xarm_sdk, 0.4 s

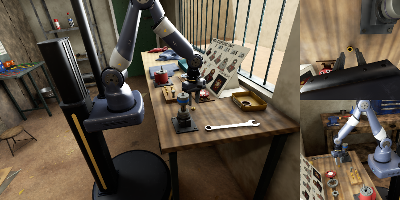R 441 -61 48, -1 0 -100, -97 -26 1, 34. Base. Camera 194 -766 491, 3 87 -48, 99 -10 -12
arm.set_servo_cartesian([440.6, -60.6, 48.1, 179.6, 0.1, -74.8])
arm.set_gripper_position(265)
base.move(0.0, 0.0, 0.0)

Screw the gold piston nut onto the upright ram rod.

arm.set_servo_cartesian([440.3, -59.9, 42.2, 179.6, 0.1, -75.8])
base.move(0.1, -0.1, 0.0)
